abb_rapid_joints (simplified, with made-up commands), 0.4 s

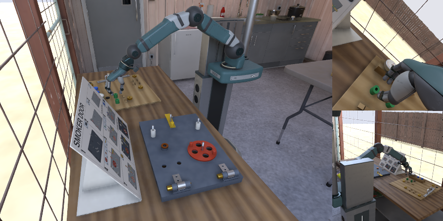R joints 91 50 72 21 0, 61 -719 77, 0 0 -100, -2 -100 0, 30, tips 15 24 125, 24 69 126, 6 69 125. Torso joints 631. Base. Camera 1078 -796 581, -80 29 -53, 33 94 1
MoveAbsJ [91.1,50.4,71.7,20.8,0.1], v10, fine, tool0;
g_MoveTo 29.8;
Set_thumb [15.2,24.5,124.6];
Set_index [23.8,69.2,125.6];
Set_middle [6.2,69.4,125.3];
Set_torso [630.5];
Set_base [0.0,0.0,0.0];

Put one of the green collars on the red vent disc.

MoveAbsJ [90.9,54.2,72.1,16.6,-0.1], v150, fine, tool0;
g_MoveTo 30.0;
Set_thumb [15.3,24.3,124.6];
Set_index [23.8,69.3,125.6];
